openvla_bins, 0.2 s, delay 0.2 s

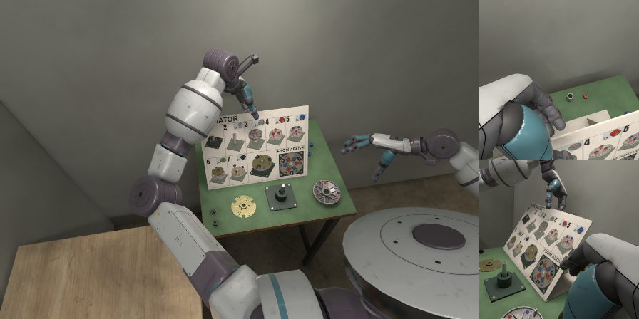R 434 14 1031, -49 62 62, -70 -70 15, 119, tips 21 -14 152, 30 130 154, 6 130 154. L 52 -175 1062, 48 77 43, 14 41 -90, 33, tips 21 -31 153, 30 -84 154, 6 -85 155. Base. Camera 1029, 0 -58 -81

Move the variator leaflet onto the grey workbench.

128 128 128 128 128 128 255 128 128 128 128 128 128 128 128 128 128 132 130 128 128 128 70 128 128 128 128 128 128 128 128 128 128 128 128
